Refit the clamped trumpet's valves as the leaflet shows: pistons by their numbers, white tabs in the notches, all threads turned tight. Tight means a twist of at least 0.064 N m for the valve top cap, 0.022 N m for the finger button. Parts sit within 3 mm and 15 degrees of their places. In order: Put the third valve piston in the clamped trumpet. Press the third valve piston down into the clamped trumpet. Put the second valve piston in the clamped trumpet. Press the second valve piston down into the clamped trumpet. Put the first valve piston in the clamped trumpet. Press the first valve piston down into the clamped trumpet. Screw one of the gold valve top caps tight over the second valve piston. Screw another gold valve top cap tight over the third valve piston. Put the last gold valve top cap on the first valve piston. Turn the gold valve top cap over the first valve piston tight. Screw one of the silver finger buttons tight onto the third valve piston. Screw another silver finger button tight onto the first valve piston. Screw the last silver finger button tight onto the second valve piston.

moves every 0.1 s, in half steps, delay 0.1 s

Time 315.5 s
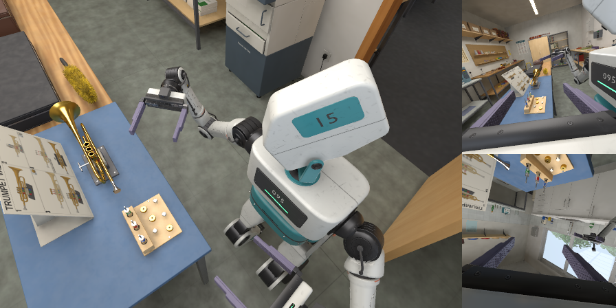C556 R446666374485507401599502485128e486731438 L511671286429513569571506571128e601724236

hold
R500496500 L500496500
R500486500e500486500 L500486500e500486500
R500472500e502472499 L500472500e502472501
R500460500e500460500 L500460500e500460500
R500452500e497454503 L500452500e497454497
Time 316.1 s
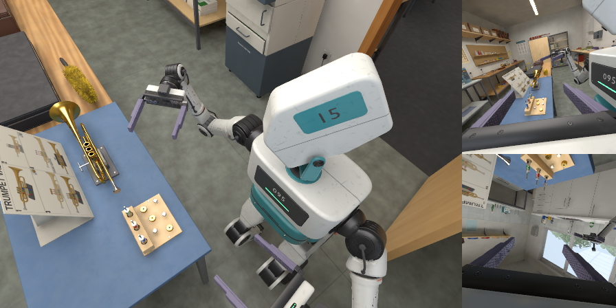C556 R446662374485507401599503485128e485727439 L511666286429513569571506571128e601721236

R500450500e495452504 L500450500e496452495
R500456500e498458501 L500456500e498458499
R500460500e500460500 L500460500e501462502
R500462500e502462499 L500462500e502462501
R500462500e502462499 L500462500e502462501
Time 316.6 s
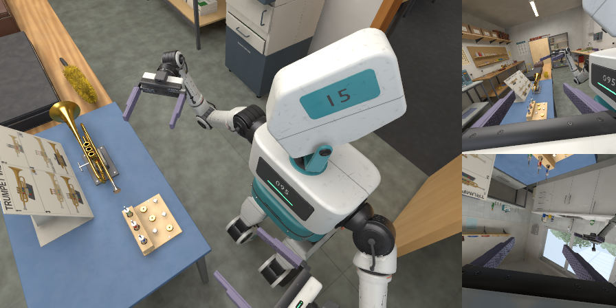C556 R446649374485507401599502485128e485715439 L511653286429513569571506571128e600708235

R500460500e500460500 L500460500e500460500
R500462500e500462500 L500460500e500462500
R500462500e500462500 L500462500e500462500
R500462500e500462500 L500464500e501462502
R500462500e501462498 L500462500e501462502
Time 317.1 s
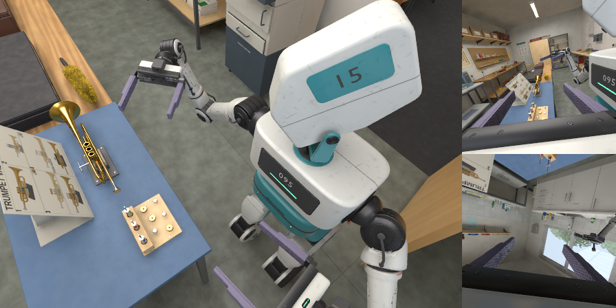C556 R446638374485507401599503485128e485704439 L511642286429513570571506571128e600697235

R500468500e505466495 L500468500e505466505
R500480500e507478496 L500480500e506478507
hold
hold
hold
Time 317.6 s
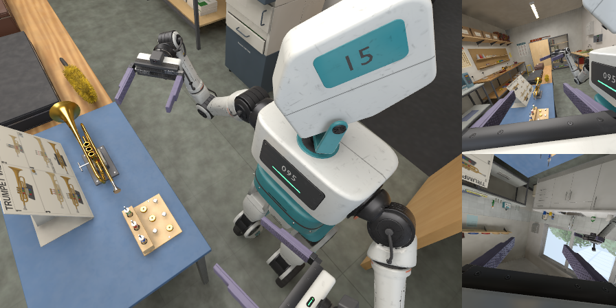C556 R446632374485507401599502485128e486696438 L511637286429513569571506571128e601690236

hold
hold
B500500499
B499500495
B498500488
B497500479
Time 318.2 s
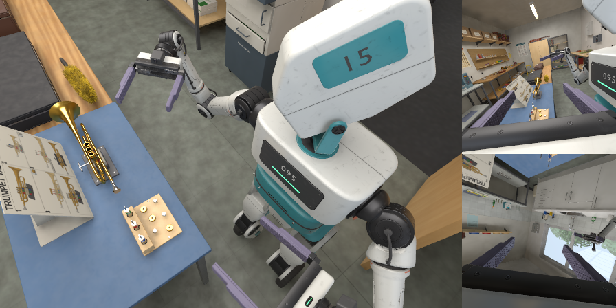C556 R446632376484507402599502484128e486696439 L511637287430513570571506570128e600690236

R501500502 B495500471
B494500464
L501500502 B493500457
R501500502 B492501451
B491501445
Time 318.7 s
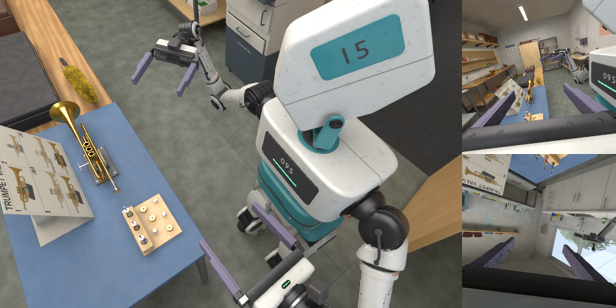C556 R453632395471507405596503471128e499696450 L505637298440513579580506559128e588690235

B490500439
B489500434
R499500502 L499498502 B489501430
B488501427
B487501424
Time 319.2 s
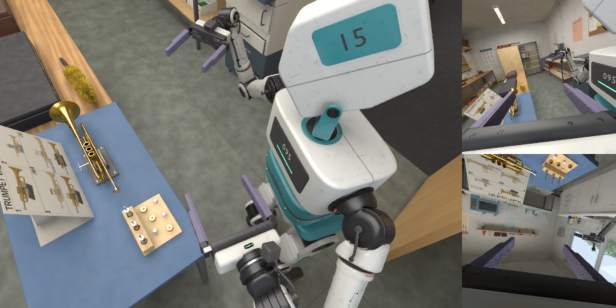C556 R472632427448507415585502448128e530697468 L498636320462513592593506537128e563690238

B487501421
B487501420
B487501420
B487501420
R502500499 B487501420
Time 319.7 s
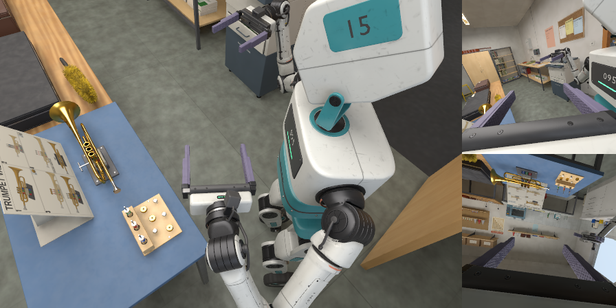C556 R505632457424507435565502424128e572696479 L497636348492513599600506507128e534690250

B488501422
B488501425
B488501428
B489501432
B490500437
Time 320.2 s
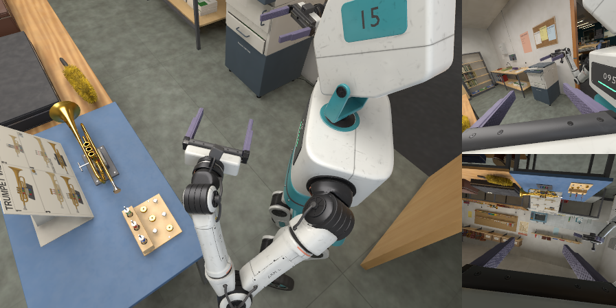C556 R544632476409507460540502408128e615697477 L504636373521513597597506478128e511690269

B491500442
R498500501 B491500448
B492501454
L499500498 B494501461
R498500499 B495500468
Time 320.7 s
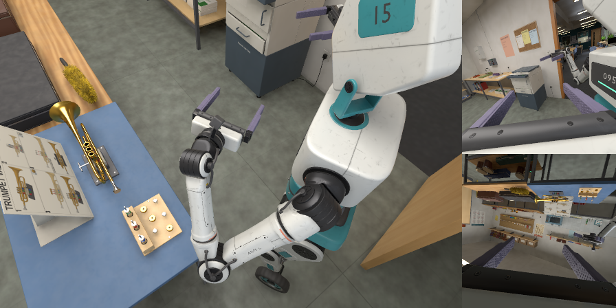C556 R574632481402507480520502402128e645697467 L514636390541513590591506458128e498690287

B496500475
R498500501 B497500483
L499500498 B498500491
B502500497
B511500497
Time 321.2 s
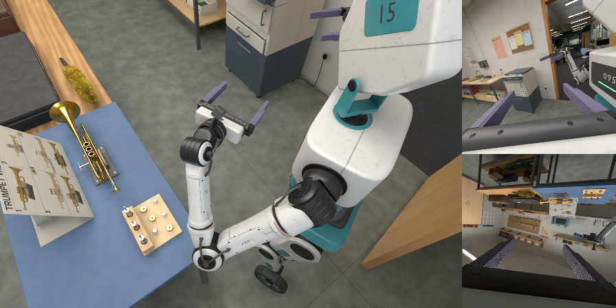C556 R584632482401507487513502401128e656697462 L517636394547513587588506452128e494690295

B524500494
B536499490
B546499486
B554499484
B559499483
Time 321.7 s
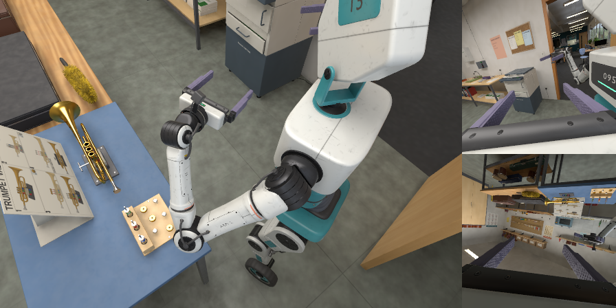C556 R573632493401507491510503400128e647696469 L504636408550513586586506449128e480690306

B561499482
B560499482
B556499484
B550500486
L501500498 B541500488
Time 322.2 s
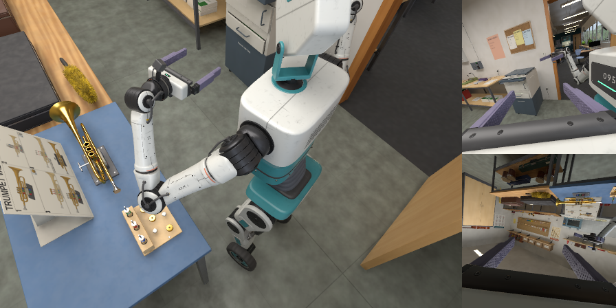C556 R555632514400507497503502400128e627696485 L481637433556513582582506443128e450690334

B531500491
B519500494
B507500498
B500500504
B499500511
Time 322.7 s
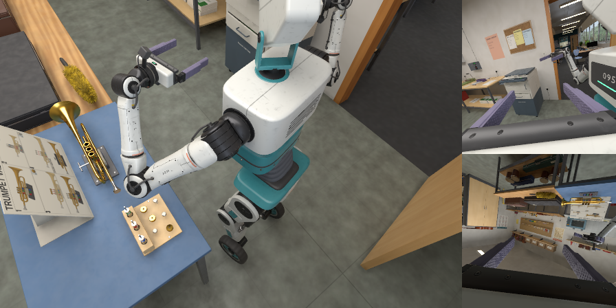C556 R549632521400507499501502400128e619696492 L472637443558513581581506441128e437690347

B500500518
B501500525
R498500501 B502500532
L499500498 B503500539
R498500499 B503500545
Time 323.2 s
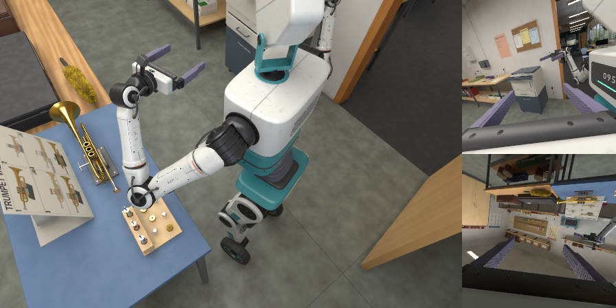C556 R537632521401507490510502401128e611696497 L468637435550513586586506449128e441690338

R498500499 B503500550
B503500555
B503500561
B503500565
B503500569
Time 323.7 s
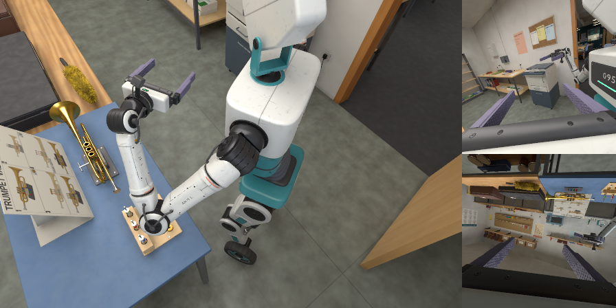C556 R509632516405507469531502405128e587696509 L460637418530513594595506469128e454690318

B503500573
R498500501 B503500576
L499500498 B504501578
B504501579
B504500581
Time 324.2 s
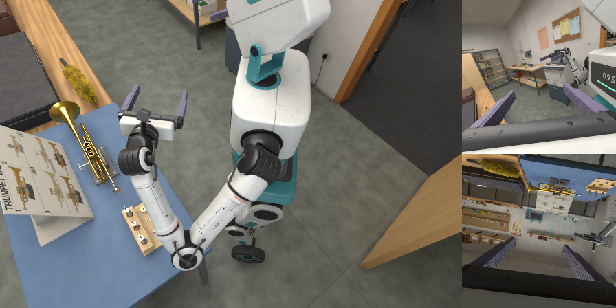C556 R473632500418507443558502418128e551696516 L455637392501513599600506498128e478690295

R502500499 B504500581
B504500581
B504500580
B503500579
B503501577
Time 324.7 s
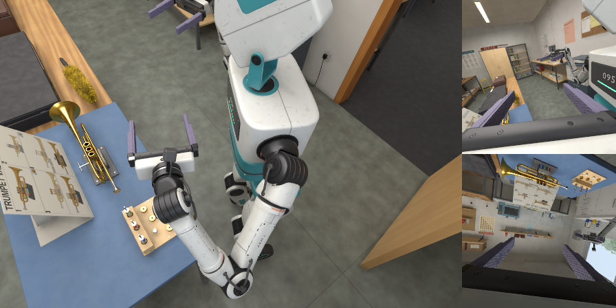C556 R442632472440507420580502440128e511696511 L459637363470513595595506529128e511690278

B504501575
R500500500500500500500 B504500571
B503500567
B503500563
B503500558
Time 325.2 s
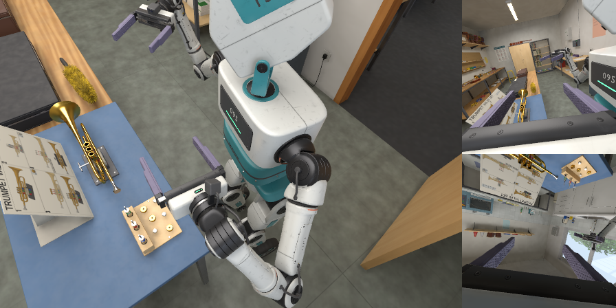C556 R423632440465507407594502465128e478696497 L469637341445513583584506554128e543690273

B502500553
R501500502 L499500502 B502500548
B502500542
B502500535
B501500528
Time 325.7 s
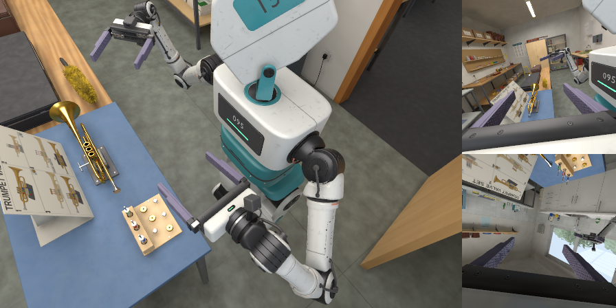C556 R416632416483507402599502483128e458696481 L480637327431513571572506569128e566690275

B501500521
R501500502 B501500515
R499500502 L498500501 B500500508
hold
hold
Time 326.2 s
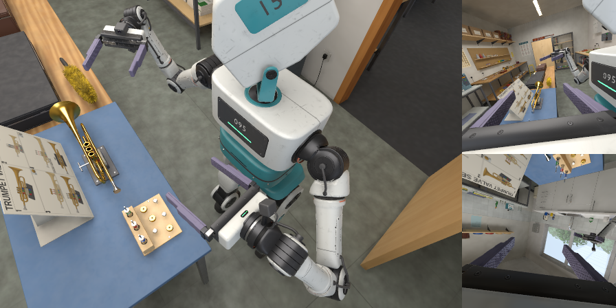C556 R414632409489507401599502489128e451696474 L483637323427513567568506573128e575690277

hold
R500500500 L500500500
hold
hold
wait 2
Re488504485
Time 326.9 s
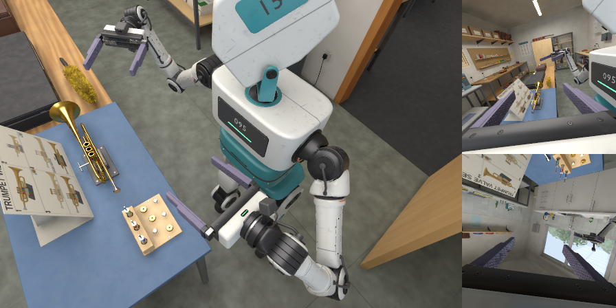C556 R414632409489507401599502489128e451696475 L483637324427513567568506573128e575690277

Re476508467
Re473508462
Re473506462
Re472504460
R502506493504498501460 L507500494
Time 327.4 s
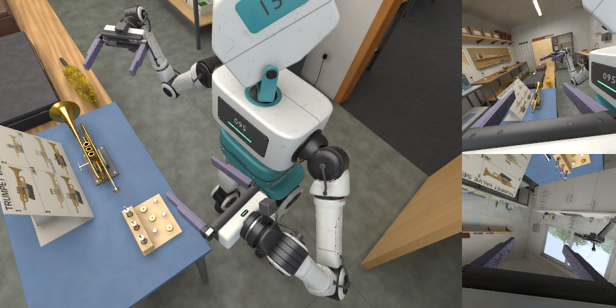C556 R414632409489507401599502489128e446698467 L483637324427513567568506573128e575690277

R505514480509496502460 L517500481
R509524464515496502460 L528500467
R511536449520494505500 L538500456
R514546436527490507460 L543500451
R515552427531488508460 L543500453
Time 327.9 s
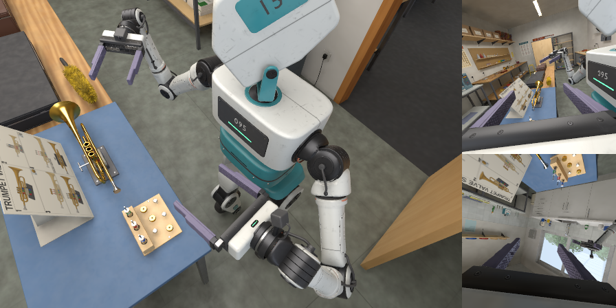C556 R416637402492517402600506493090e444697465 L490636317426513566568506573128e580690278

R516556423533488507460 L536500459
R516556423533488507466 L527500470
R516556423533488507500 L516502481
R516556423533488507500 L506500492
R516552429529490507500
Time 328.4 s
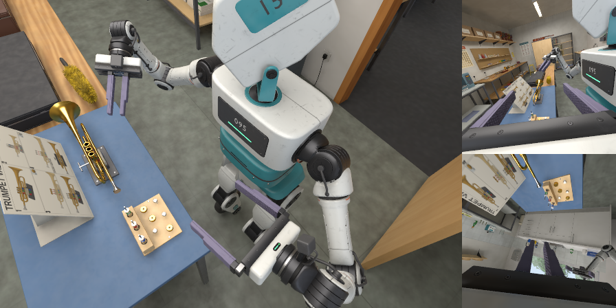C556 R421653380501547412599513508024e438687470 L498637307426513567568506573128e586690279

R513542441524492506500
R509536450522492504500
R508534452520494505500e463446477
R508534452520494505500e457482441
R507534450520492505500
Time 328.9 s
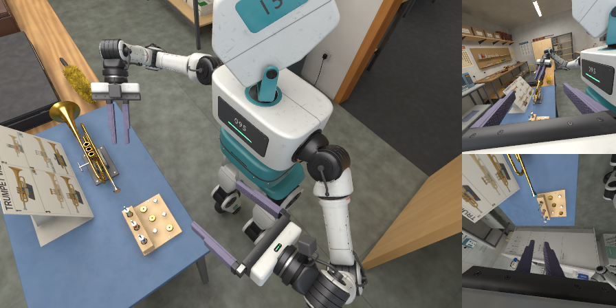C556 R425665364505568427597515521024e428667471 L499636307427513567568506573128e586690279

R509538443522490506500
R513546434529490507500
R515550427533490507500
R515552427533488507500
R515552427531488508500e487474385
